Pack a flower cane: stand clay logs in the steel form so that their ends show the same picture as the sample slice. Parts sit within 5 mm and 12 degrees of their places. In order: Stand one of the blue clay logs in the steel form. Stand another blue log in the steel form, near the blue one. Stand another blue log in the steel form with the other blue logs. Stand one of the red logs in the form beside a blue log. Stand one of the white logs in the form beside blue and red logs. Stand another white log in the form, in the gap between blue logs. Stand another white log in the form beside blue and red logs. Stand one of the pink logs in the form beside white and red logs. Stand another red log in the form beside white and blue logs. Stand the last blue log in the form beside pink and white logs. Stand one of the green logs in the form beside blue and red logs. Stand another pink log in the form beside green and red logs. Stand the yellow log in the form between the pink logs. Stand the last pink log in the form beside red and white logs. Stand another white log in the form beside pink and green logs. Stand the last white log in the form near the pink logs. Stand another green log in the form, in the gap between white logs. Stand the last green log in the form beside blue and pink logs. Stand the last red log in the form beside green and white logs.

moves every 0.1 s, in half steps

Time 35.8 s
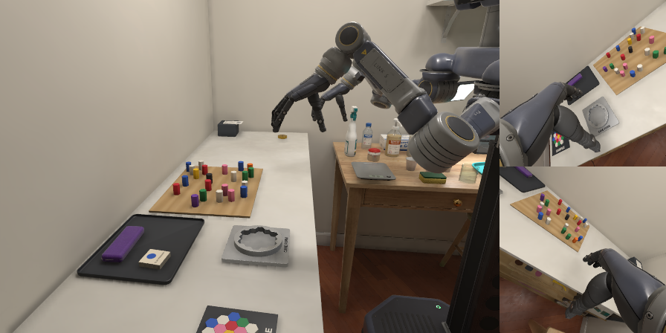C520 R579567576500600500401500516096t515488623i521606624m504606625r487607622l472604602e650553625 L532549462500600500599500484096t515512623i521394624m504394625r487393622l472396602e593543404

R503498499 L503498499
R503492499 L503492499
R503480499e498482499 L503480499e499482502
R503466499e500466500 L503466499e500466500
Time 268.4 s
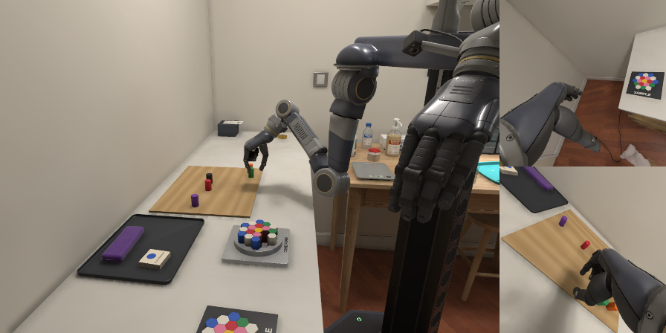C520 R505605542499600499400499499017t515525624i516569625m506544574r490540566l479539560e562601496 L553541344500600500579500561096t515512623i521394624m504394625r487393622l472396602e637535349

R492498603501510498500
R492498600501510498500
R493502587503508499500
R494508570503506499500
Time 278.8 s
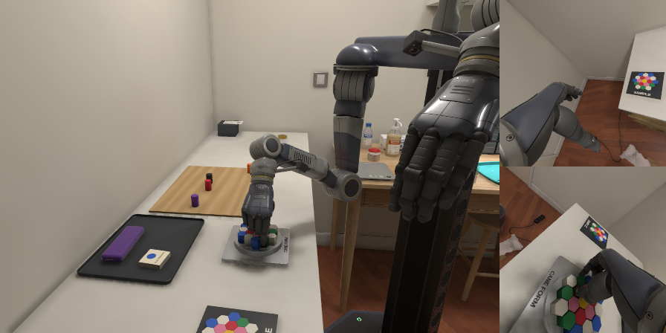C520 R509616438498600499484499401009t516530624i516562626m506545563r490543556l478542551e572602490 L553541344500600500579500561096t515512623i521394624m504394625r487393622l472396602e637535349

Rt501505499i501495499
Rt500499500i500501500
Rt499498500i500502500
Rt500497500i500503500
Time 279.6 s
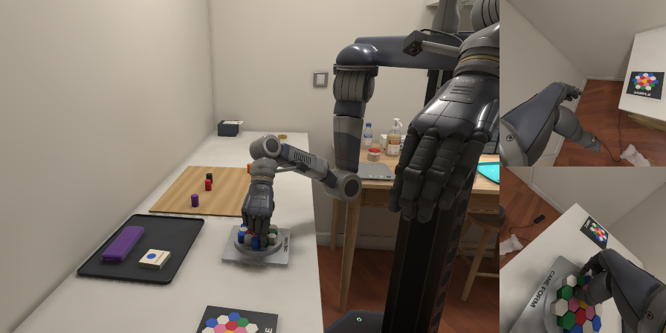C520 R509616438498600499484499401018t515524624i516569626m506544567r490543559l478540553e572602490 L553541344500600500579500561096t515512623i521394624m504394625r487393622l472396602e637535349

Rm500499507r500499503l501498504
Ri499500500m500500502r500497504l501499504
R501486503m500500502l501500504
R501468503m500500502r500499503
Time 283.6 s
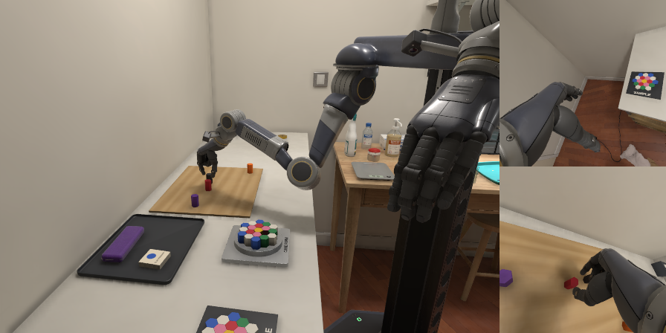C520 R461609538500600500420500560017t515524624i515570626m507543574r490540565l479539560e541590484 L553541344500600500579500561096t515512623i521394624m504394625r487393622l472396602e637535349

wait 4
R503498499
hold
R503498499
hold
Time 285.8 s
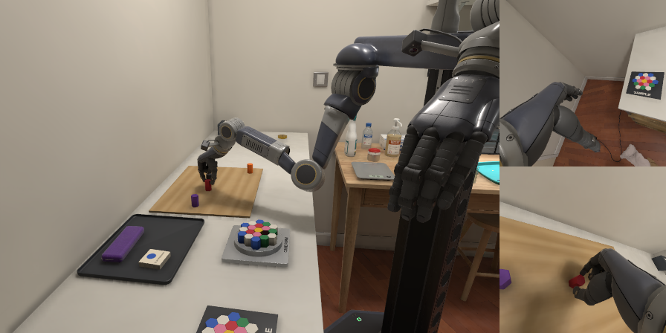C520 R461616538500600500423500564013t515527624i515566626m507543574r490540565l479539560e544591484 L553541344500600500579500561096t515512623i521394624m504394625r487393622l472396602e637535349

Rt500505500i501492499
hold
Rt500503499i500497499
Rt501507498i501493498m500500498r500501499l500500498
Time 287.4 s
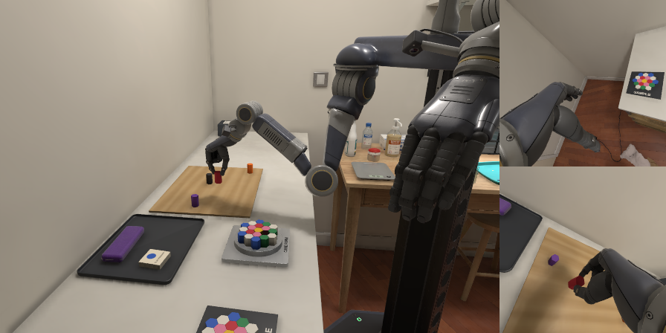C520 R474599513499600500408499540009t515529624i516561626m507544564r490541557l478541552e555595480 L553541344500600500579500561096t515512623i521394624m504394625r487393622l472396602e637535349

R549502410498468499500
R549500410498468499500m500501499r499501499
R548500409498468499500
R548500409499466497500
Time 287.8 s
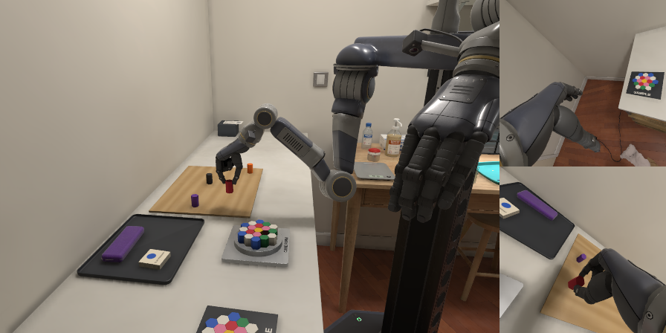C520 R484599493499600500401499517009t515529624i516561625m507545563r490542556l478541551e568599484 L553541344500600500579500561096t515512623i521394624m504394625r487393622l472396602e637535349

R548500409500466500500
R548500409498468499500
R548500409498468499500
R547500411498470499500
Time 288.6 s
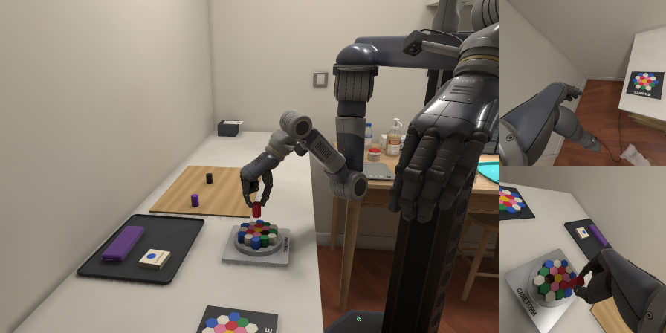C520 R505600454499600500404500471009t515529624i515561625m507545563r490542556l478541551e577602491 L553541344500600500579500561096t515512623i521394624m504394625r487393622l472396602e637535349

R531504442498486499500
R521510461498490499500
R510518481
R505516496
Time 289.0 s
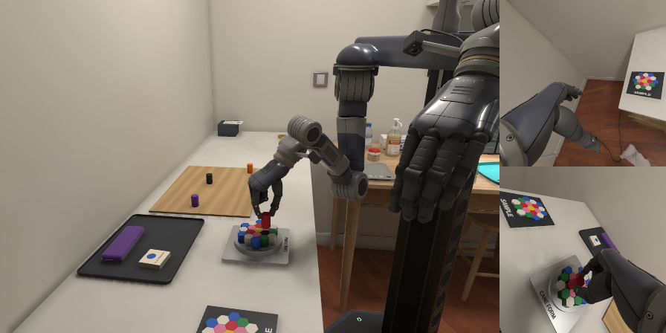C520 R510602444500600500407500464009t515529624i515561625m507545563r490542556l478541551e578602492 L553541344500600500579500561096t515512623i521394624m504394625r487393622l472396602e637535349

hold
R501500503
hold
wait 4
R499500504
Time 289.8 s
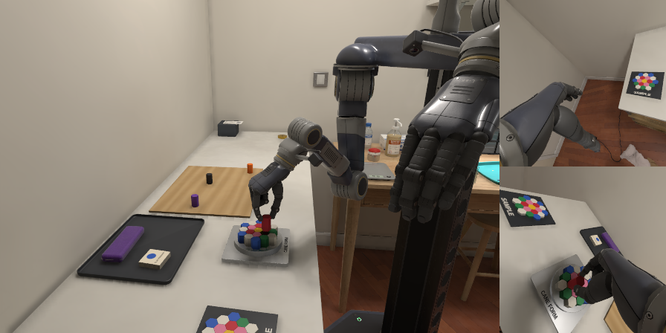C520 R510603444500600500407500464009t515529624i515561625m507545563r490542556l478541551e578602493 L553541344500600500579500561096t515512623i521394624m504394625r487393622l472396602e637535349

hold
hold
hold
R502498501500498500500
hold
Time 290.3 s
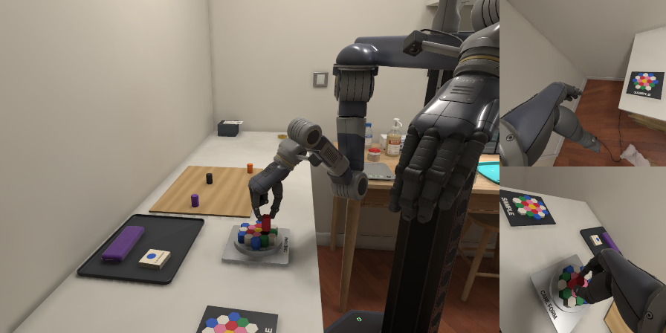C520 R510603444500600500407500463009t515529624i515561625m507545563r490542556l478541551e578602493 L553541344500600500579500561096t515512623i521394624m504394625r487393622l472396602e637535349

hold
hold
R499502502499502502500
R499506502498502503500
R499510502
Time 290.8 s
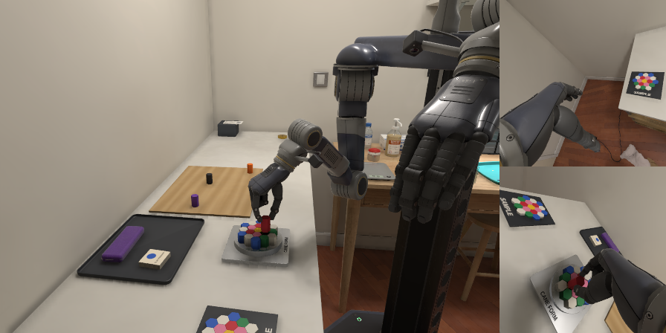C520 R509604444499600499407498464009t515529624i515561625m507545563r490542556l478541551e579603494 L553541344500600500579500561096t515512623i521394624m504394625r487393622l472396602e637535349

R499510502501500503500
R501510503
R501510503
R501510503
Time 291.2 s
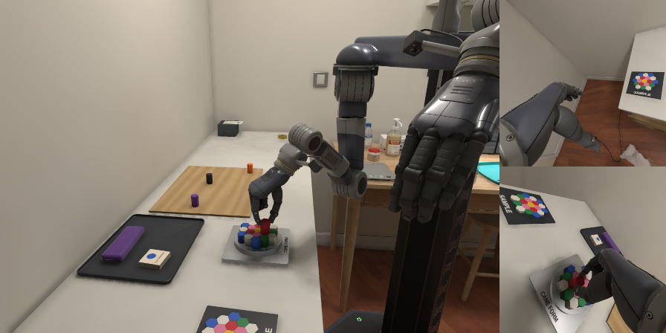C520 R509606444498600500407498464009t515529624i515561625m507545563r490542556l478541551e579603496 L553541344500600500579500561096t515512623i521394624m504394625r487393622l472396602e637535349

R501510503
R501510503
R501510503
R501510503
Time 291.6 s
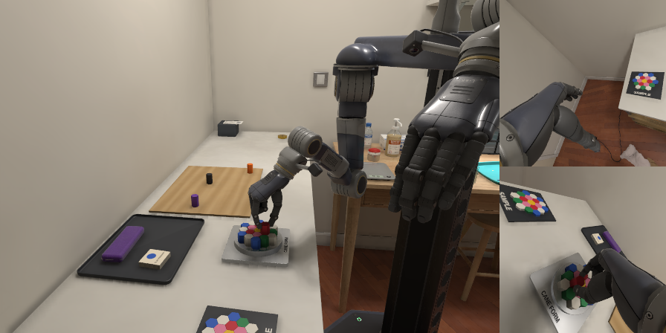C520 R509609444498600500407498464009t515529624i515561625m507545563r490542556l478541551e580603499 L553541344500600500579500561096t515512623i521394624m504394625r487393622l472396602e637535349

R502512501
R502510501
R501508503
R501508503
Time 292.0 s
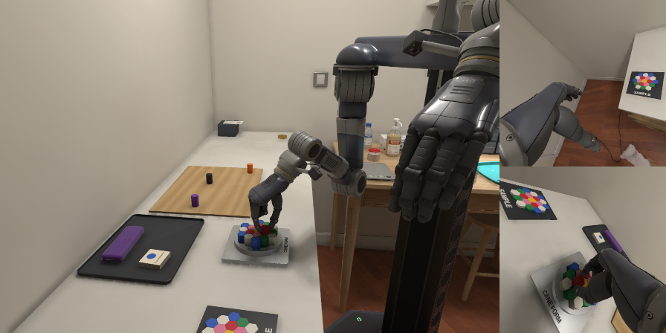C520 R509611444498600500407498464009t515529624i515561625m507545563r490542556l478541551e580603501 L553541344500600500579500561096t515512623i521394624m504394625r487393622l472396602e637535349

R501506503
hold
hold
Rt501510497i502491497r500501500
Rt500504499i500497499
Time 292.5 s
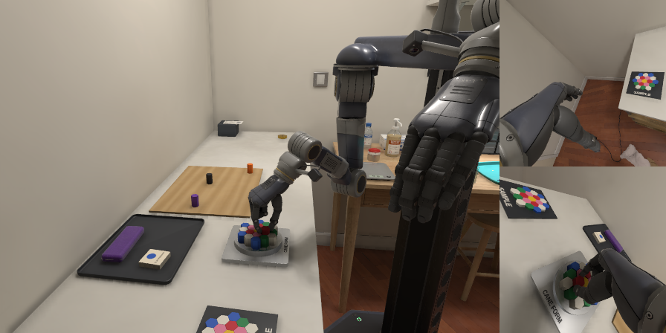C520 R509612444498600500407498464009t515529624i516561626m507545563r490542556l478541551e580603501 L553541344500600500579500561096t515512623i521394624m504394625r487393622l472396602e637535349

Rt500499500i500501500r500499500
Rt500498500i499502500r500499500
Rt500497500i500503500
Rt500496500i500503500
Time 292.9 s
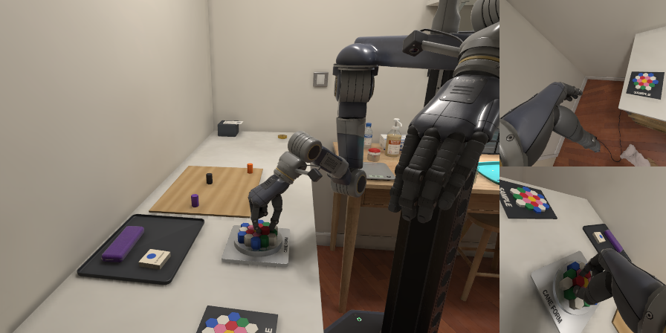C520 R509612444498600500407498464013t515527624i515564626m507545563r490542556l478541551e580603501 L553541344500600500579500561096t515512623i521394624m504394625r487393622l472396602e637535349

Rt500495500i500506500m500500502r500499502l501498502
Rt500497500m500498507r500499506l501498505
Rm500499508l501498505
Rm499499508
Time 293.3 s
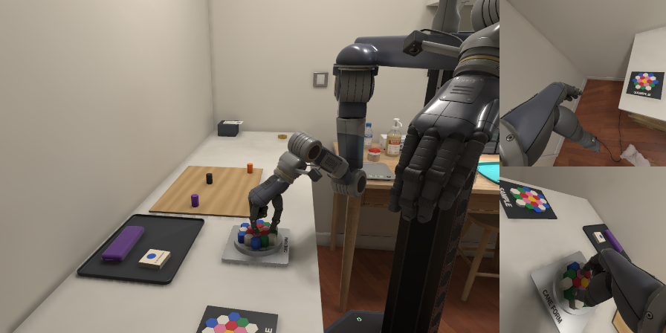C520 R509612444498600500407498464019t515523624i515570626m507544569r490540561l479539555e580603501 L553541344500600500579500561096t515512623i521394624m504394625r487393622l472396602e637535349

Rr500500502l500500502
R501484503r500500502l500500502
R501464503m500500502r500500502
R502444504r500500502l500500502e494494448
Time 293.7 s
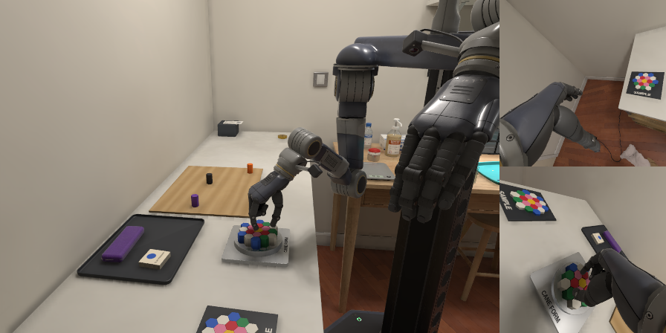C520 R509608444498600499407498464019t515523624i515571626m506543573r490541564l479539558e580603498 L553541344500600500579500561096t515512623i521394624m504394625r487393622l472396602e637535349

R507430507r500500502e492490435
R523424520
R539424535
R553434550
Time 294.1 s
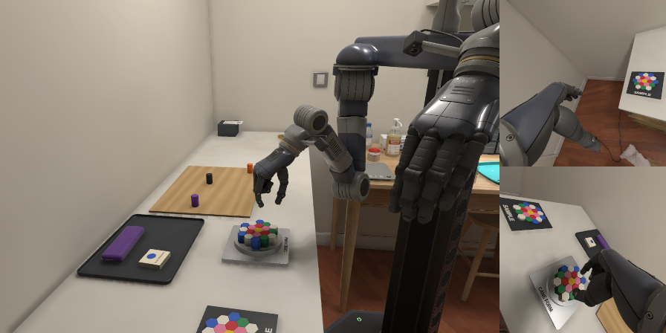C520 R514592448497600499407497464019t515523624i515571626m506543574r490541566l478539559e578601488 L553541344500600500579500561096t515512623i521394624m504394625r487393622l472396602e637535349

R559448556
R552462549
R539474535e505496484
R530478527e528488461
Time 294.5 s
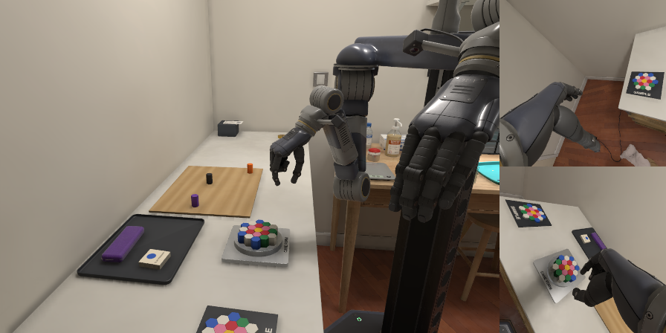C520 R525583458497600499407497464019t515523624i515571626m506543574r490541566l478539559e579601486 L554541344500600500579500561096t515512623i521394624m504394625r487393622l472396602e637535349

R527478525e545480443
R527482525e549476444
R518490517e533482464
Re513492487
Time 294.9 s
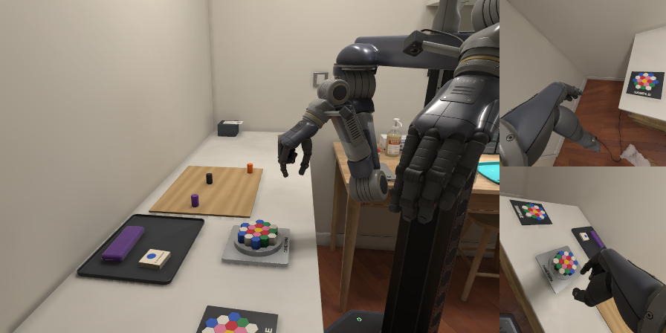C520 R530579462498600499407498464019t515523624i515571626m506543574r490541566l478539559e588597476 L554541344500600500579500561096t515512623i521394624m504394625r487393622l472396602e637535349

R499500504
hold
hold
hold
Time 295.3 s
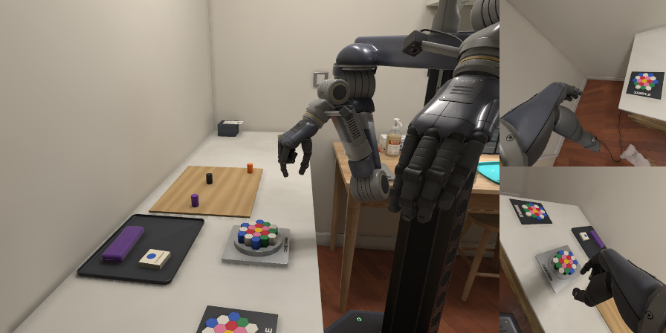C520 R530579462498600500407498464019t515523624i515571626m506543574r490541566l478539559e588596476 L553541344500600500579500561096t515512623i521394624m504394625r487393622l472396602e637535349

hold
hold
hold
hold
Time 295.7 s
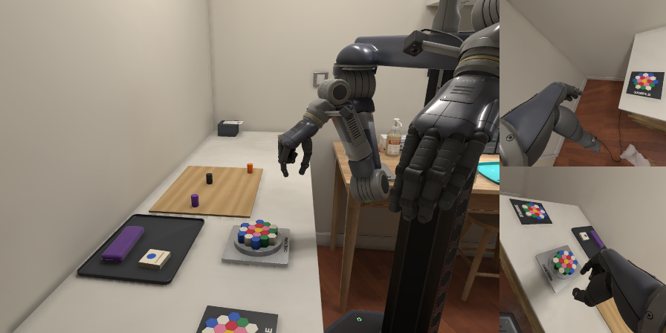C520 R530579462498600500407498464019t515523624i515571626m506543574r490541566l478539559e588596476 L554541344500600500579500561096t515512623i521394624m504394625r487393622l472396602e637535349

hold
hold
hold
hold
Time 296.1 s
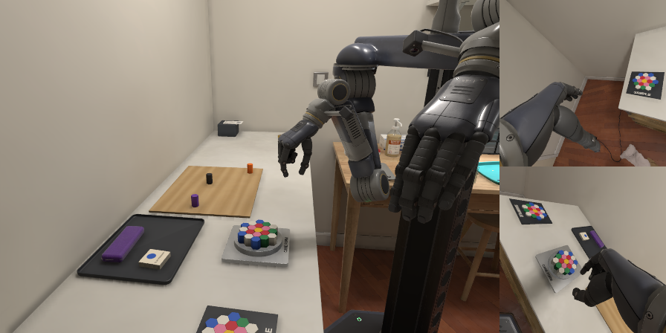C520 R530579462498600500407498464019t515523624i515571626m506543574r490541566l478539559e588596476 L553541344500600500579500561096t515512623i521394624m504394625r487393622l472396602e637535349

done
